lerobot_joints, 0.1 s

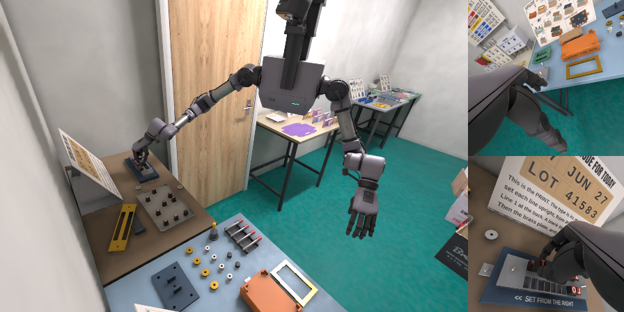R joints -9 52 82 24 -49 52, 414 -668 96, 0 0 -100, 72 -70 1, 3, tips 14 34 125, 21 59 126, 5 45 63, -12 42 56, -28 40 51. L joints 3 30 117 25 -80 13, 487 386 198, 0 0 -100, -100 0 0, 96, tips 15 12 123, 26 -105 124, 5 -106 125, -16 -106 122, -40 -102 103. Torso joints 594. Base. Camera 1214 162 795, -81 -29 -51, -38 92 8
{"right_j1.pos": -9.4, "right_j2.pos": 52.1, "right_j3.pos": 82.3, "right_j4.pos": 23.8, "right_j5.pos": -48.8, "right_j6.pos": 52.2, "right_grip.pos": 3, "right_thumb_x.pos": 14.2, "right_thumb_y.pos": 33.8, "right_thumb_z.pos": 124.6, "right_index_x.pos": 21.5, "right_index_y.pos": 58.9, "right_index_z.pos": 125.8, "right_middle_x.pos": 5.0, "right_middle_y.pos": 44.7, "right_middle_z.pos": 63.0, "right_ring_x.pos": -11.7, "right_ring_y.pos": 42.3, "right_ring_z.pos": 55.6, "right_little_x.pos": -27.7, "right_little_y.pos": 39.8, "right_little_z.pos": 51.0, "left_j1.pos": 3.3, "left_j2.pos": 30.4, "left_j3.pos": 116.7, "left_j4.pos": 25.4, "left_j5.pos": -80.0, "left_j6.pos": 13.4, "left_grip.pos": 100, "left_thumb_x.pos": 15.0, "left_thumb_y.pos": 12.0, "left_thumb_z.pos": 123.1, "left_index_x.pos": 25.9, "left_index_y.pos": -105.4, "left_index_z.pos": 124.4, "left_middle_x.pos": 5.0, "left_middle_y.pos": -106.2, "left_middle_z.pos": 125.3, "left_ring_x.pos": -16.1, "left_ring_y.pos": -106.3, "left_ring_z.pos": 121.7, "left_little_x.pos": -39.7, "left_little_y.pos": -102.0, "left_little_z.pos": 103.2, "t1.pos": 594.2, "forward.pos": 0.0, "left.pos": 0.0, "turn_left.pos": 0.0}

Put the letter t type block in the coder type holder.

{"right_j1.pos": -16.8, "right_j2.pos": 58.8, "right_j3.pos": 79.9, "right_j4.pos": 29.8, "right_j5.pos": -40.9, "right_j6.pos": 54.7, "right_grip.pos": 0, "right_thumb_x.pos": 16.5, "right_thumb_y.pos": 44.6, "right_thumb_z.pos": 121.7, "right_index_x.pos": 20.5, "right_index_y.pos": 48.3, "right_index_z.pos": 122.0, "right_middle_x.pos": 5.0, "right_middle_y.pos": 44.7, "right_middle_z.pos": 62.9, "right_ring_x.pos": -11.6, "right_ring_y.pos": 42.4, "right_ring_z.pos": 55.5, "right_little_x.pos": -27.4, "right_little_y.pos": 39.9, "right_little_z.pos": 50.9, "left_j1.pos": 3.4, "left_j2.pos": 30.3, "left_j3.pos": 116.6, "left_j4.pos": 25.2, "left_j5.pos": -80.0, "left_j6.pos": 13.3, "left_grip.pos": 100, "left_thumb_x.pos": 15.0, "left_thumb_y.pos": 11.9, "left_thumb_z.pos": 123.1, "left_index_x.pos": 25.9, "left_index_y.pos": -105.4, "left_index_z.pos": 124.4, "left_middle_x.pos": 5.0, "left_middle_y.pos": -106.2, "left_middle_z.pos": 125.3, "left_ring_x.pos": -16.1, "left_ring_y.pos": -106.3, "left_ring_z.pos": 121.7, "left_little_x.pos": -39.7, "left_little_y.pos": -102.0, "left_little_z.pos": 103.2, "t1.pos": 594.2, "forward.pos": 0.0, "left.pos": 0.0, "turn_left.pos": 0.0}
